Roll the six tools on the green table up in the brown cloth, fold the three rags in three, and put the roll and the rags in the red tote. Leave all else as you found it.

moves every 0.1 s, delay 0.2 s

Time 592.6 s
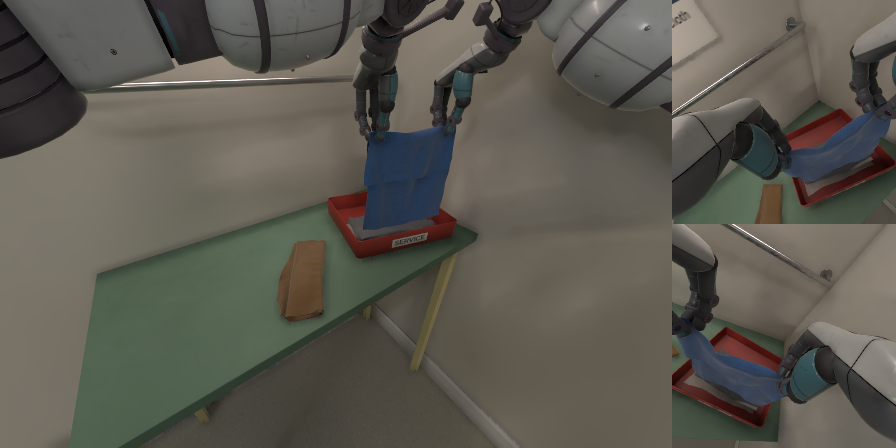C533 R569532409499600492468507595001t522549652i529569653m506572653e643526309 L525533393514599497532493406001t522451652i529431653m506428653e431499305 E483533

R499509502 L499509501e498501500
R499507504 L498507504
R498507505 L498506506
R497507507 L497506507
R497506509 L497506508
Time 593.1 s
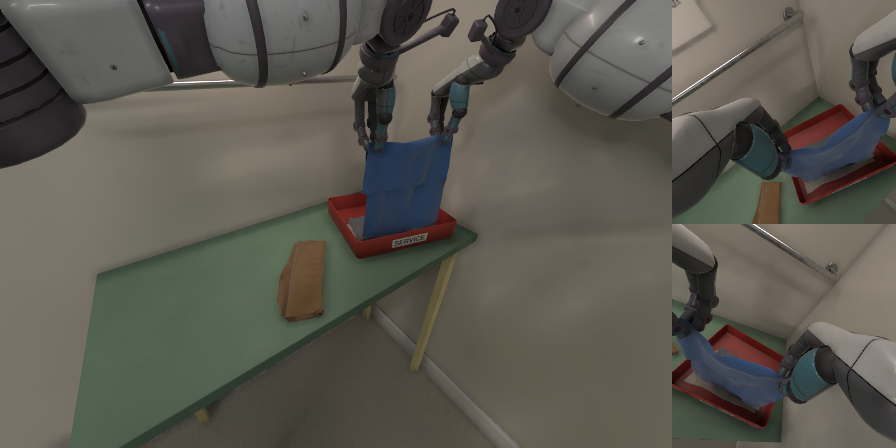C533 R569537409499600492468507595001t522549652i529569653m506572653e644527308 L524537393514599497532493406001t522451652i529431653m506428653e430500306 E483533

R497505510 L496505510
R497505510 L497506510
R497506510 L497507510
R496508510 L497509510
R496510510 L496509510501500500500
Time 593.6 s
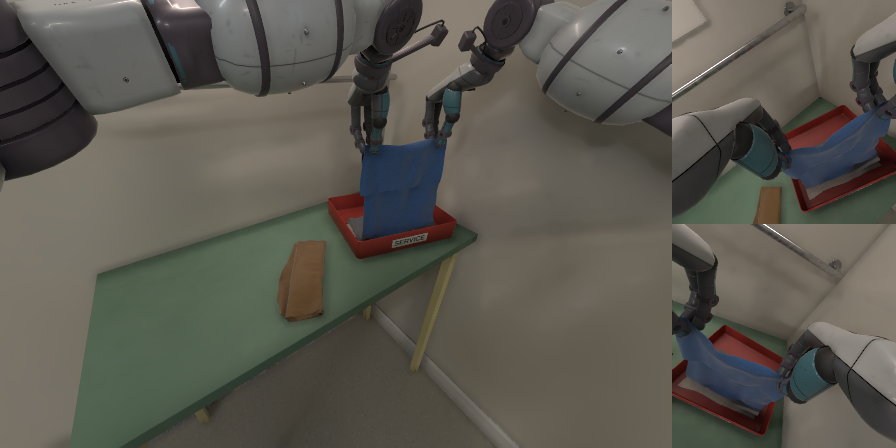C533 R567540414499600492468508595001t522549652i529569653m506572653e641528311 L522541398514599497532492406001t522451652i529431653m506428653e431503307 E483533

R496512510 L496511510
R496513510501500500500 L497512510
R496513510 L497513510
R497512511 L497513511e502506502
R496512511 L496513511e502505502
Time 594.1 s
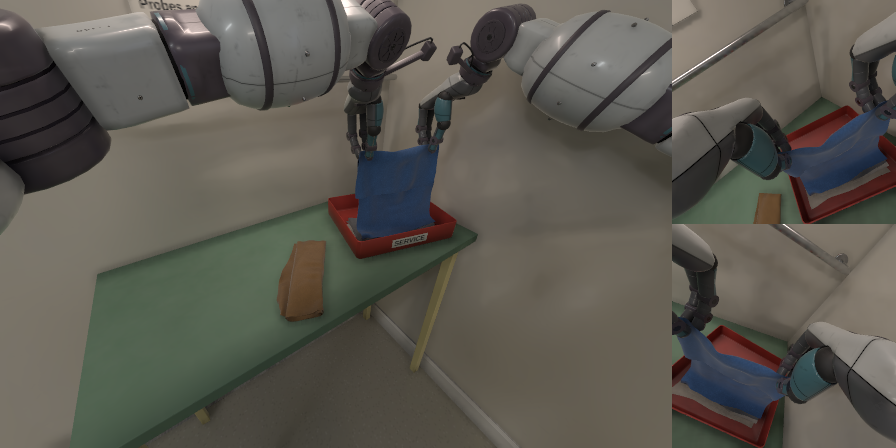C533 R565545419499600492468507595001t522549652i529569653m506572653e639529313 L521546403514599497532493406001t522451652i529431653m506428653e432507308 E483533

R496513511 L496513511e502506502
R496514511e494501506 L495513512501500500500
R496514512 L495514513
R495513513 L495513513
R495514513501500500500 L496513512
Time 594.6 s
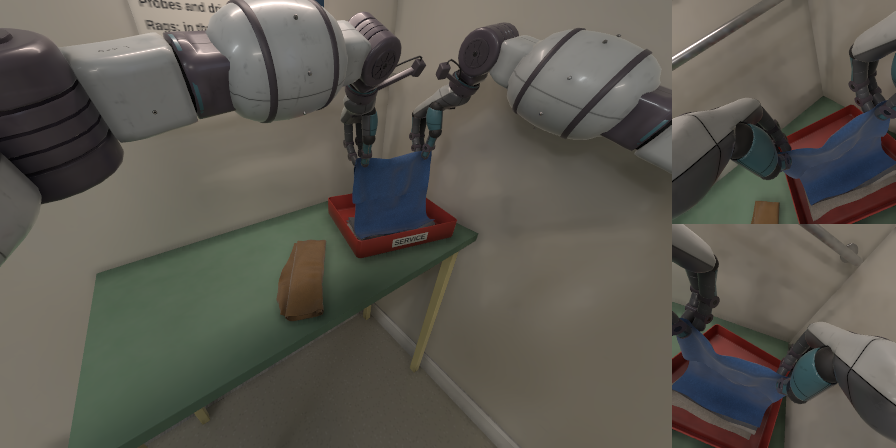C533 R563552425499600492468507595001t522549652i529569653m506572653e635530317 L519552409514599497532493405001t522451652i529431653m506428653e433510309 E483533

R496514513 L496514512501500500500
R496514512 L496514513
R496514513 L496514513
R495514513501500501500 L496514513
R496513513 L495513513
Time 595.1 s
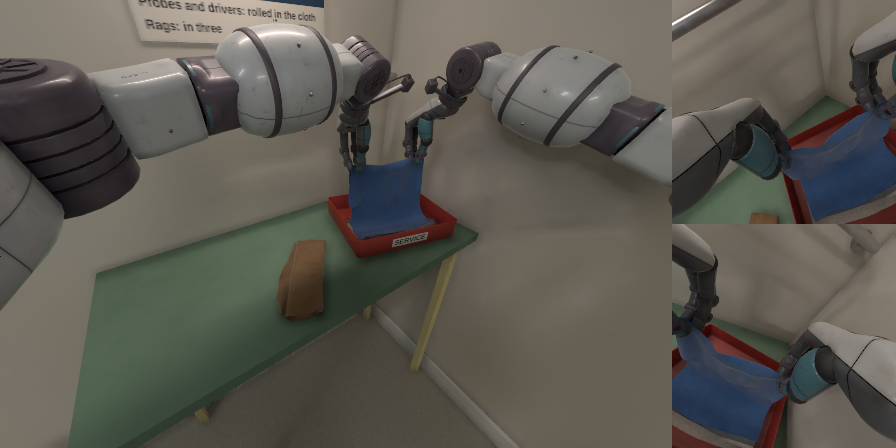C533 R561558431499600493468507595001t522549652i529569653m506572653e632532319 L517559416514599498532494405001t522451652i529431653m506428653e435514311 E483533

R497512511501500500500 L495512511501500501500e504503501
R496510509 L497511509e504503501
R497507506 L498507506501500500500
R499506504 L498506504
R500502503 L499501503
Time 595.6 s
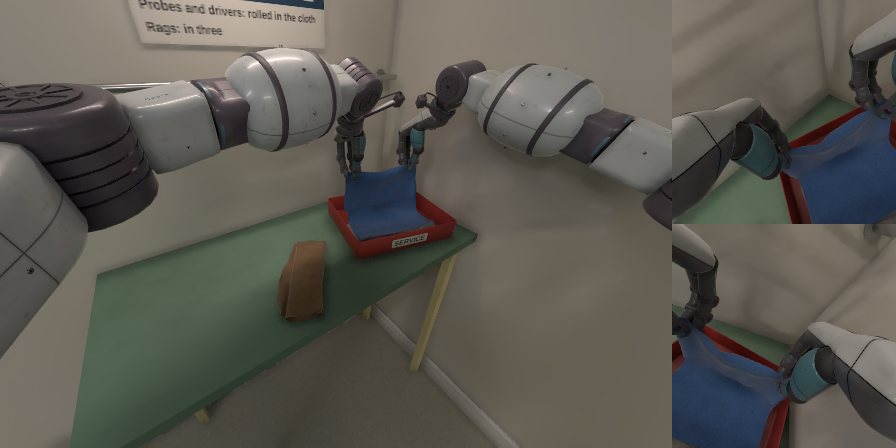C533 R559566438498600494468506595001t522549652i529569653m506572653e628535323 L514567422513599499532494405001t522451652i529431653m506428653e438520312 E483533

hold
hold
hold
hold
hold
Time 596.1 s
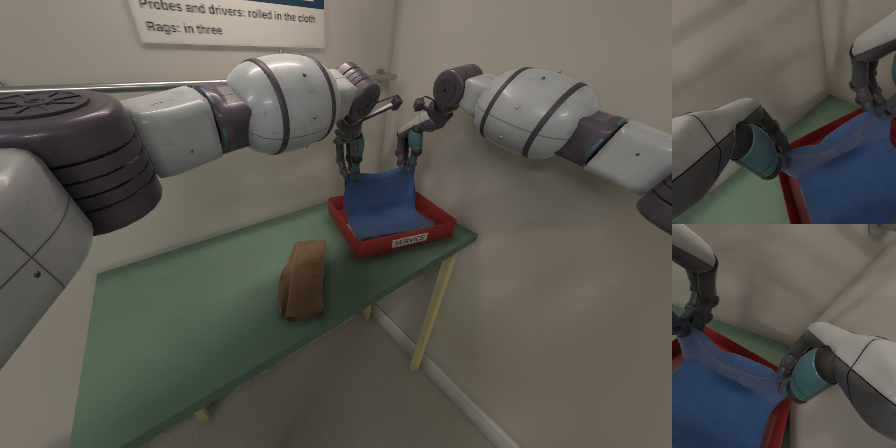C533 R559567439498600494468505595001t522549652i529569653m506572653e628535323 L514567423513599499532495405001t522451652i529431653m506428653e438520312 E483533

hold
hold
hold
hold
hold
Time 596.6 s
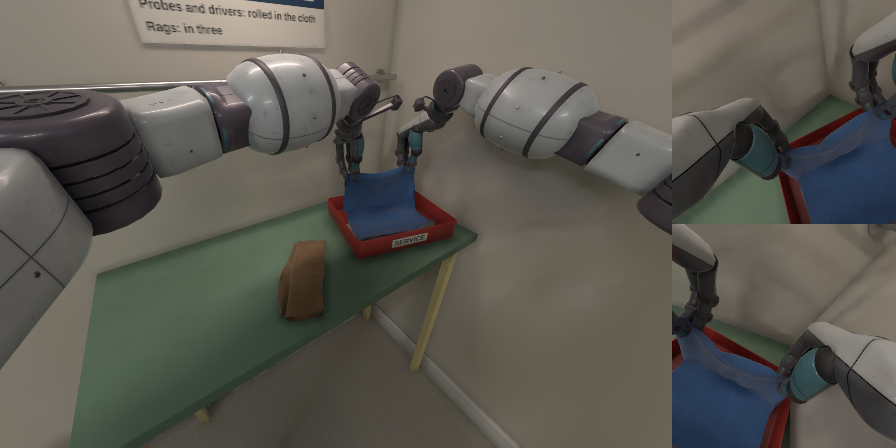C533 R559567439498600494468505595001t522549652i529569653m506572653e628535323 L514567423513599499532495405001t522451652i529431653m506428653e438520312 E483533

L500501500
R500501500
R500503500 L500503499
R500505499 L501504499
R500506498 L501506499
R501506497 L501506498
R501506496 L501507496
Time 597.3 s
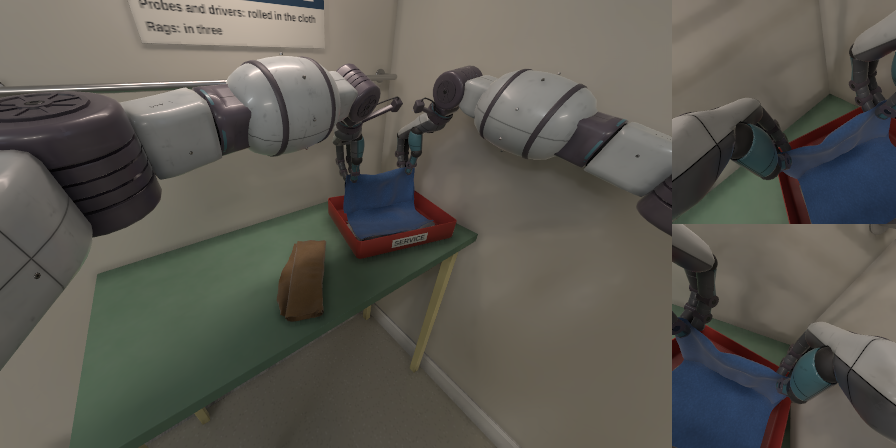C533 R559568439498600494468505595001t522549652i529569653m506572653e628536323 L514568423513599499532495405001t522451652i529431653m506428653e437520312 E483533

R502505495501500500500 L501506495
R502505494 L502506494501500500500
R502506493501500501500 L502506493
R502507492501500501500 L503507492501500501500
R504508491501500501500 L503508491501500501500
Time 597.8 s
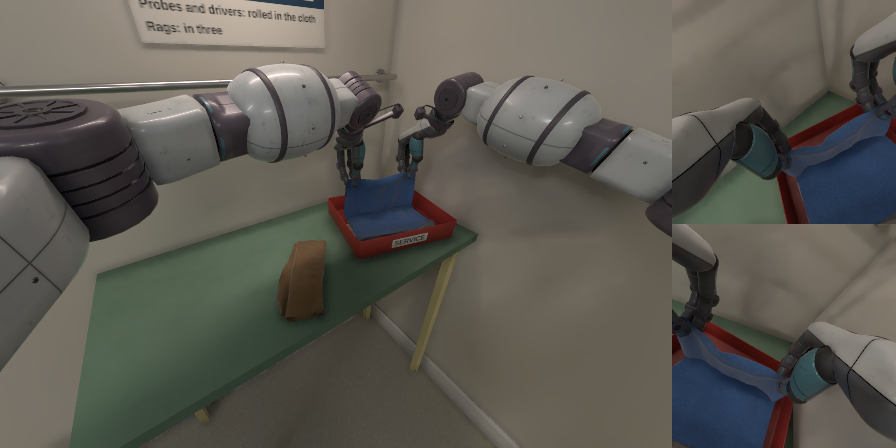C533 R560571436499600495468505595001t522549652i529569653m506572653e631537321 L515572421513599500532495405001t522451652i529431653m506428653e436522312 E483533

R504509490502500501500 L504509490502500501500
R504509489502500501500 L504509489502500501500e491499497
R504509488502500501500e514501488 L504509488502500501500e493498498
R504510487502500501500 L504509487502500501500e492501498
R505510488503500501500 L504510488502500501500e493501498
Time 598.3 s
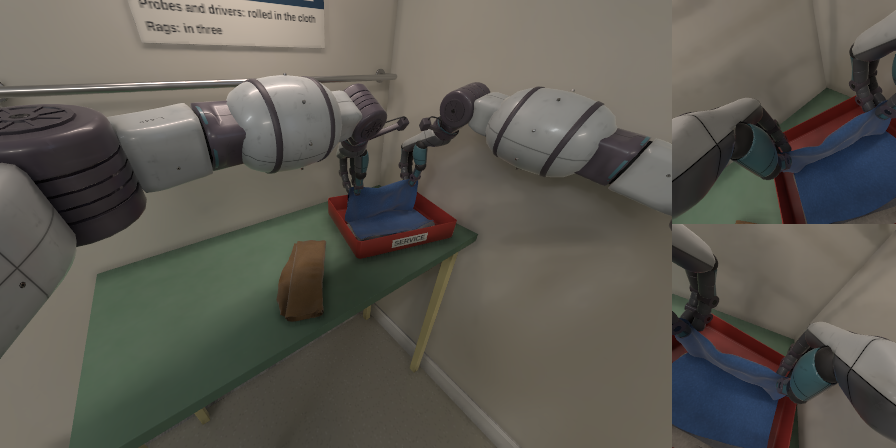C533 R561576431497600498468501595001t522549652i529569653m506572653e638540315 L517576415512599503532499405001t522451652i529431653m506428653e431522311 E483533

R504511488502499501500 L505510488502500501500
R504510488502499501500 L505510488502500501500
R504510488502500502500 L504511488502500501500
R504510488502500502500 L504510489502500500500
R505510488503500501500 L504509489503500500500
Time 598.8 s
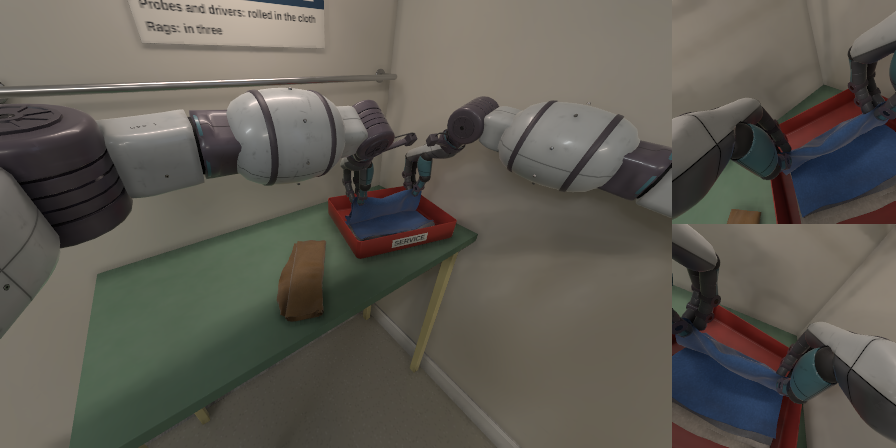C533 R563581425496600503468496595001t522549652i529569653m506572653e645542308 L519582409510599508532504405001t522451652i529431653m506428653e428523311 E483533

R504509489503500501500 L504509489503500501500
R504509489503500501500 L504509488503500501500
R504510489502500501500 L504509489502500501500e497500499
R504510489502500501500 L504510489502500501500e498498499
R504510489503500501500 L504510490503500501500
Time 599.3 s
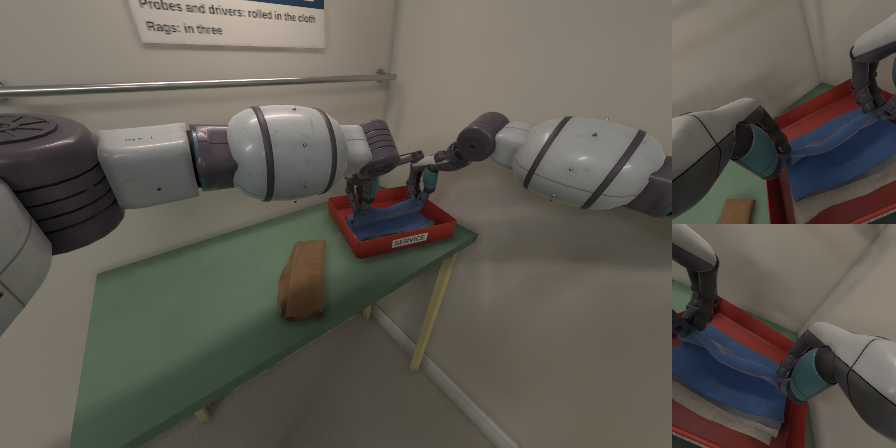C533 R565586419494599508468490594001t522549652i529569653m506572653e651543301 L521586403509599513532510406001t522451652i529431653m506428653e426525311 E483533

R504510489503500502500 L504509489503500501500
R504510489502500501500 L504510489502500501500
R503509490502500501500 L504509490502500501500
R503508492502500501500 L502508492502500501500
R502506494 L502506494
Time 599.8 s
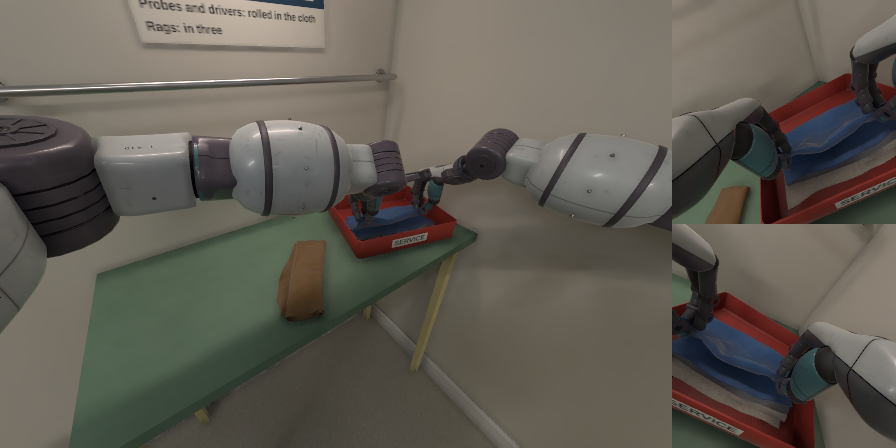C533 R567591414492599513468485594001t522549652i529569653m506572653e656544295 L523591398507598518532515406001t522451652i529431653m506428653e425526311 E483533

R501503496501500500500 L501503497501500501500
L501502498
hold
hold
hold
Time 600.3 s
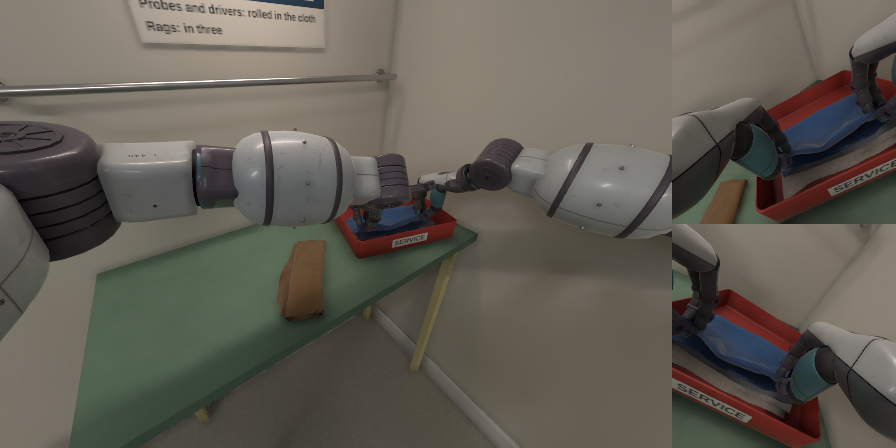C533 R568593411491598515469483593001t522549652i529569653m506572653e657545293 L523593396506598520531517407001t522451652i529431653m506428653e425526311 E483533

Rt500501500i500499500 Lt500499500
Rt500497501i500502501m500501501 L500499500499500499500t500503501i500498501m500499501
R501499499499500500500t500493501i500505501m500503501 Lt500507501i501495501m500498501
R501499499498500499500t500492501i500506501m500503501 L500500499498500499500t500508501i501494501m500497501
R501499499497500499500 L501500498498500499500
R500500499 L500499499498500499500
R500499499498500499500t500497500i500503500m500503500 L500499499498500500500t500503500i500497500m500497500
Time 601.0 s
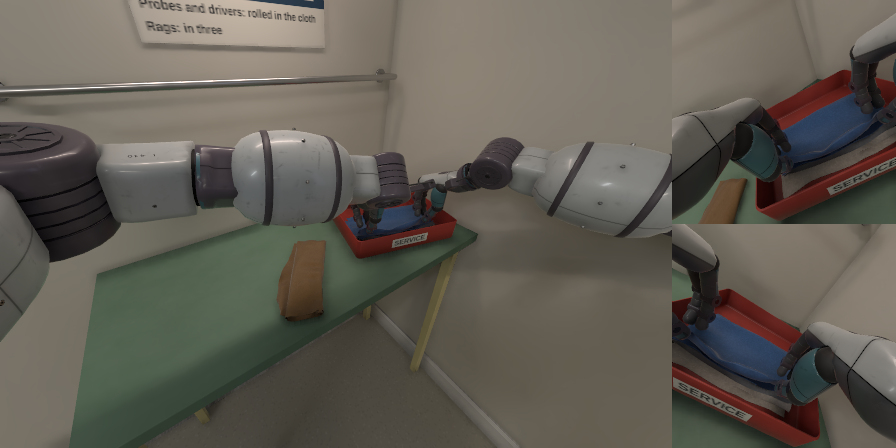C533 R568593411492599514468485594011t522543653i529573655m505574654e657544293 L523593395507598518532515406010t522457653i530426654m506426654e425527311 E483533

R500499499498500499500 L500499499497500500500
R500499499498500499500 L501499499497500499500
R501500499498500499500t500499500m500501500 L500500499498500499500t500502500i500498500m500499500
R501499499497500499500t500497500i500503500m500503500 L500500499498500499500t500503500i500498500m500498500
L500499499498500499500e501496500
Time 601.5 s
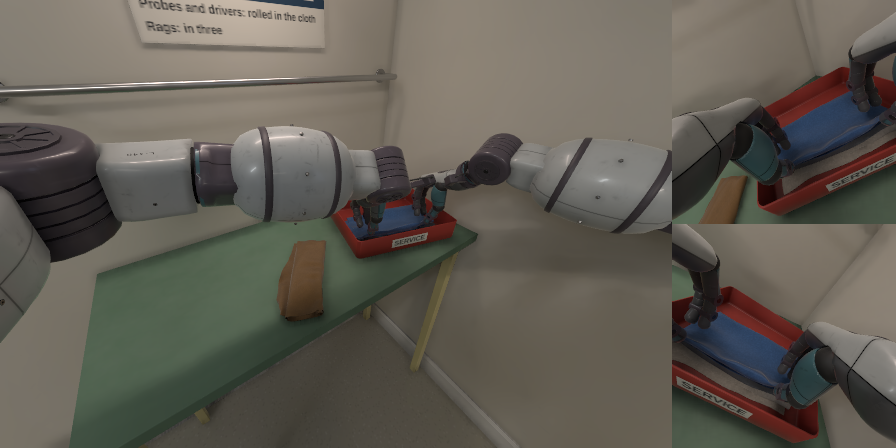C533 R568593410493599509468489594019t521538653i529578655m505577654e656544294 L524593395508599514532510406019t521461653i530422654m506422655e425527311 E483533

R500499499498500500500 L500499499498500499500
R500499499498500500500 L501499499
L500500499499500500500
hold
hold
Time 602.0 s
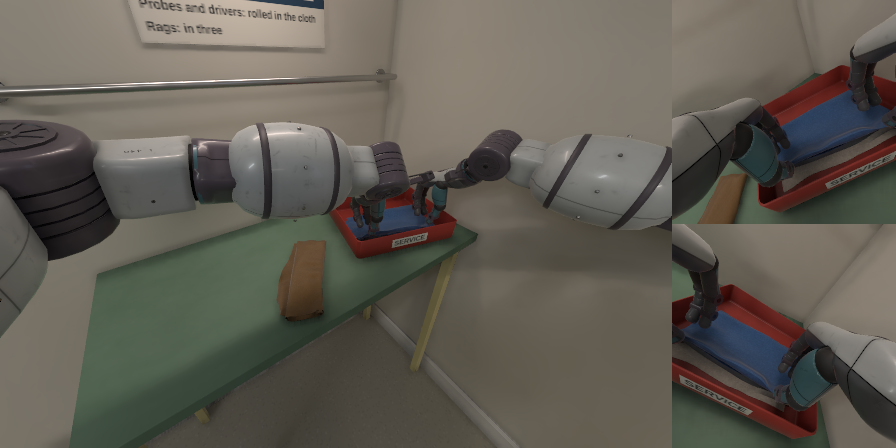C533 R569592410494600505468493595024t521536653i529581655m505580654e655544295 L524593394510599511532507406024t521464653i530420654m506420655e425526311 E483533

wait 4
R500498500 L500498500
R500495500 L500495500
R500490500 L500490500
R500487499 L500486500
R500483500 L500482500
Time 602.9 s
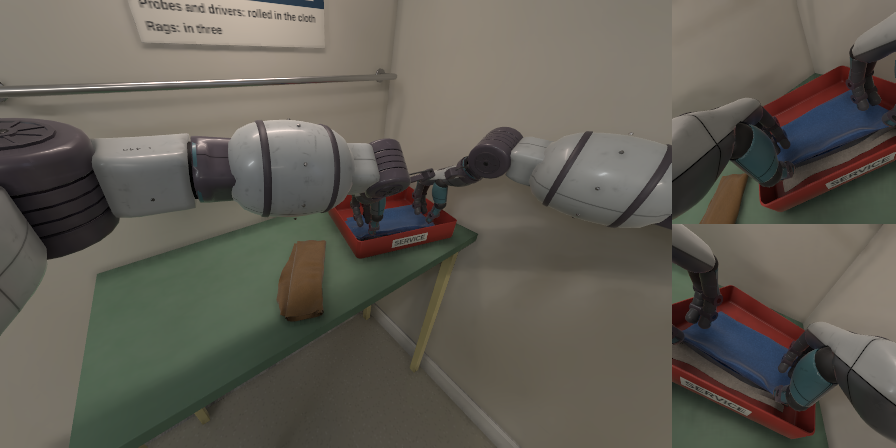C533 R569590409494600505468493595025t521536653i529581655m505580654e655544295 L524591394509599511532507405024t521464653i530420654m506420655e425525310 E483533

R500481500e498493503 L500481500
R500480500e499492502 L500480500e501486498
R500481500 L500481500
R500484500 L501484500
R500488500500500499500 L500489500
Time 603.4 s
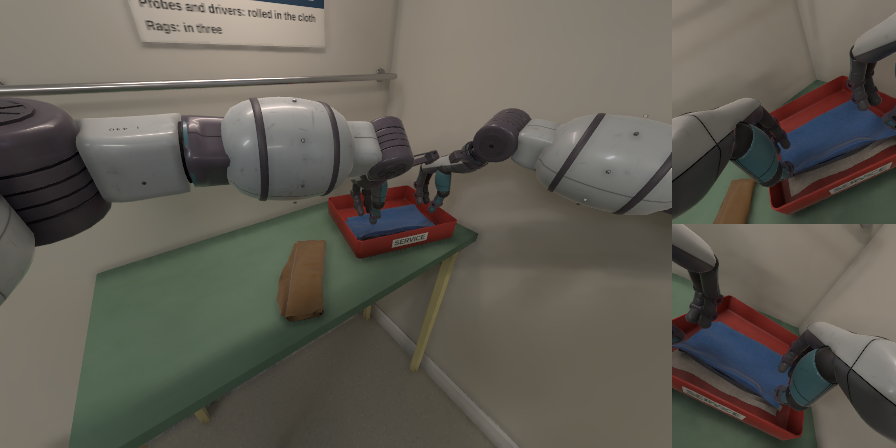C533 R569581409494600505468493595025t521536653i529581655m505580654e655541296 L524581394509599511532507405024t521464653i530420654m506420655e425520310 E483533

R500494501 L500494501
R500497501 L499497501
L500499500
hold
hold
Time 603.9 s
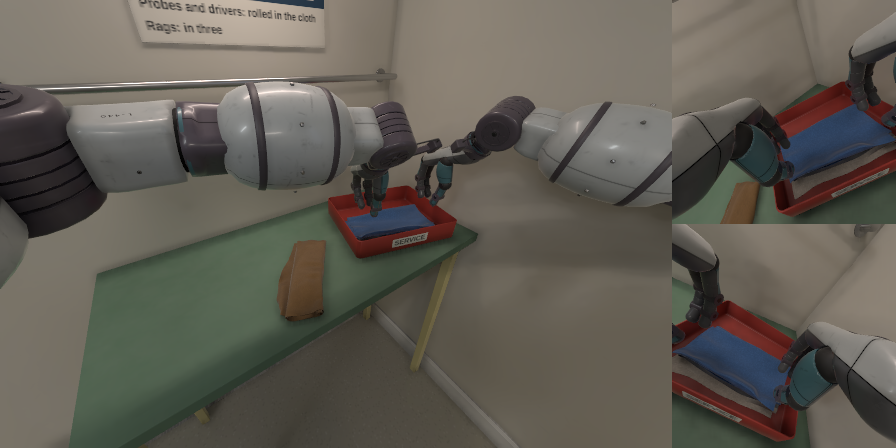C533 R569577410495600505468493595025t521536653i529581655m505580654e655540296 L524577394509599511532507405024t521464653i530420654m506420655e425518309 E483533

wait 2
Rt500495501i500507501m501496497
Rt500480503i498523503m501482483
Rt500464502i495538501m502475462
Rt500461498i493538496m502481449
Rt500471496i494524495
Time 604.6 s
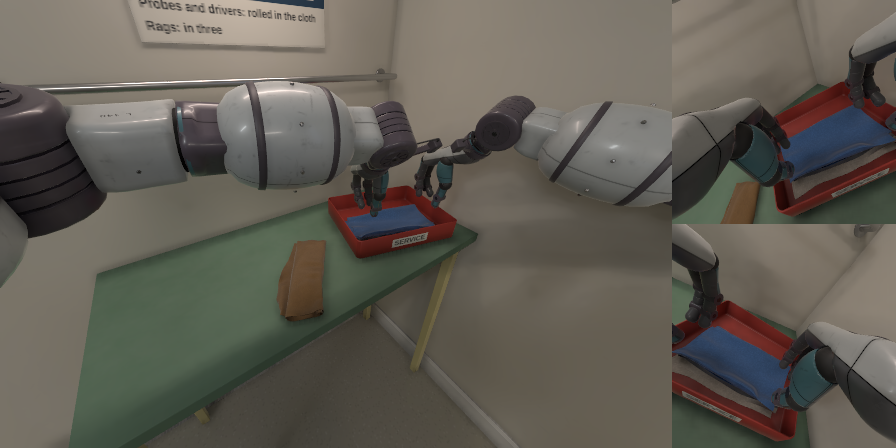C533 R569577410495600505468493595048t521515656i527606658m507561633e655540296 L524577394509599511532507405024t521464653i530420654m506420655e425518309 E483533

hold
Ri499503499m500500494
Rm500501495
hold
Rt500506501i500498500 Lt500502500i500498500m500498500
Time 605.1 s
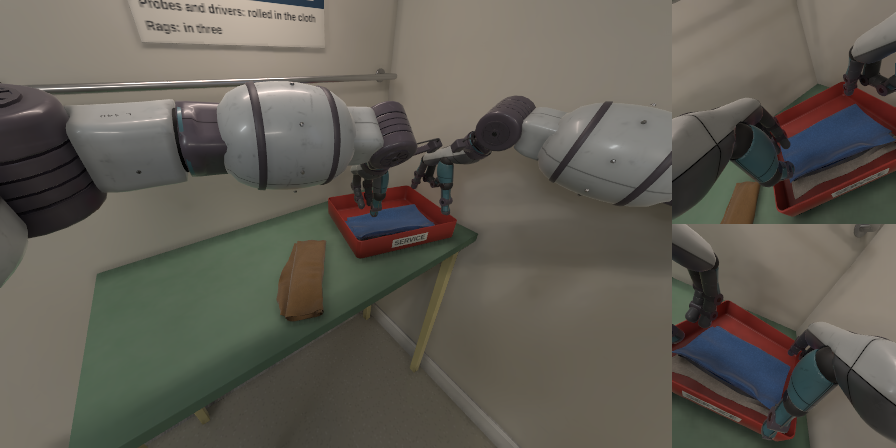C533 R569577410495600505468493595085t521486652i521630653m508554594e655540296 L524577394509599511532507405024t521464653i530420654m506420655e425518309 E483533

R497500499500498500500t500509501i500495501 L498500497500499500500t500505500i500494500m500494500
R493499499500496500500t500511501i500493502 L496500494499497500500t500508500i500491500m500491500
R487499499500494500500i500491501 L493499489499494500500t500510500i500490500m500490500
R482498499499491500500t500505500i500492501 L491498485499492500500t500511500i500490500m500490500
R477498498499488500500t500505500 L489498481499490501500t500511500i500489500m500490500e495493497
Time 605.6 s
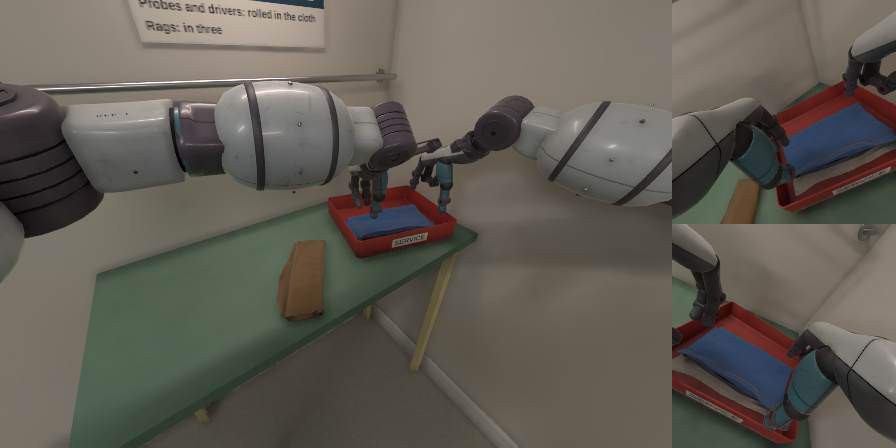C533 R566577409495600505463493593069t521498653i522621655m508554593e654540297 L522577391509599510536506407041t521472653i530411654m506411655e424518309 E483533

R473497498499486500500i500495500 L487498478498488501500t500511500i500489500m500489500e496491497
R472497497500486500500t500503500i500497500 L486498476498487501500t500511500i500489500m500489500e497490497
R471496497500486500500t500507501i500494501m500500496 L486498476498487501500t500511500i500490500m500489500
R472496498499486500500t500501500i500499500m501500500 L486497476498488501500t500511500i500490500m500490500
R472498498499485499500t500502500i500498500m500500501 L486499476498488501500
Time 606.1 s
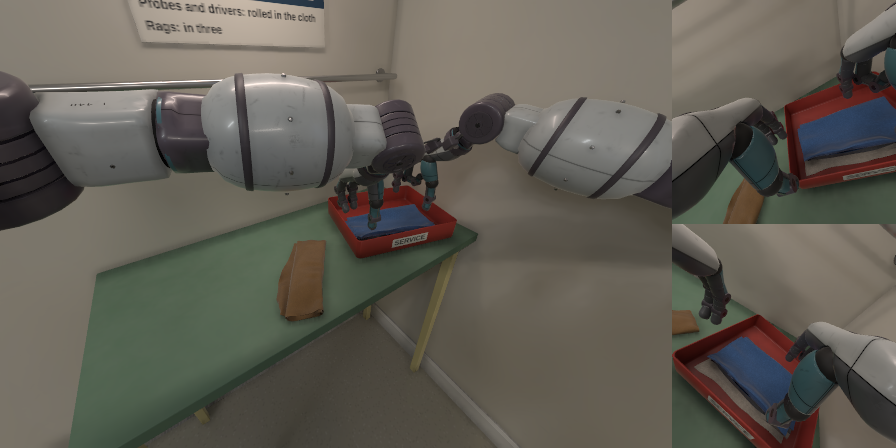C533 R554576408494600503444494583060t521503653i522613655m508554593e650541303 L516576381507599510553505415072t521488653i530395655m506395655e421515308 E483533

R472498498499485499500t500497499i500503499 L485498477498487501500
R472497498499486500500t500498500i500501500m500500501e484498517 L486498477497487501500e498492499
R471497497499486500500i500501500 L486499477497487501500e500484496
R470499495500486500500 L486500477498487501500e499478494
R467501492500485500500 L485501477498487501500e500482495
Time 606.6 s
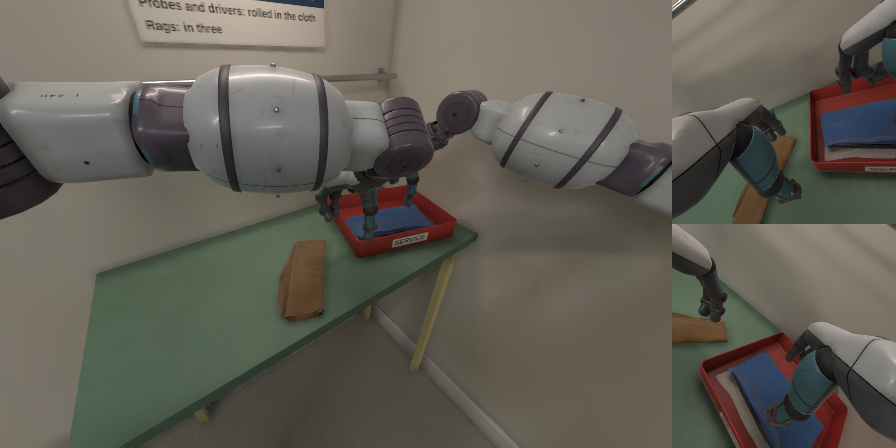C533 R538574407495600500423496564060t521503653i522613655m509554593e640540313 L508575368503600509572504431089t521497653i530387655m506387655e418511306 E483533

R466505491500486499500 L484504478497487501500e499485495
R464506490500486499500 L484508479497487500500e500485495
R462506489500486499500 L484507480497487500500e498487495
R462506488501486499500 L484508479497488500500e499487495
R462507487501486499500 L484508479497488500500e500484494
